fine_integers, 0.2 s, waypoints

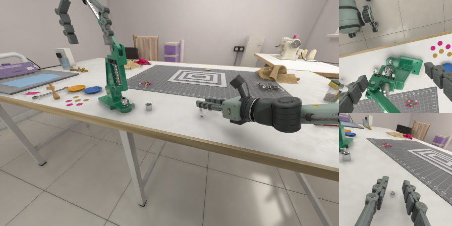R 607 34 44, 64 71 -31, 74 -67 0, 34. L 480 373 241, 0 0 -100, 0 100 0, 116. Camera 153 28 270, 80 26 -53, 31 -95 0
60725,3380,4398,-20242,-9024,-14684,3351,47980,37348,24116,-15,31408,0,11600

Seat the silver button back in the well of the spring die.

60815,3577,3330,-20247,-9024,-14685,2251,47969,37359,24120,-24,31407,-3,11600
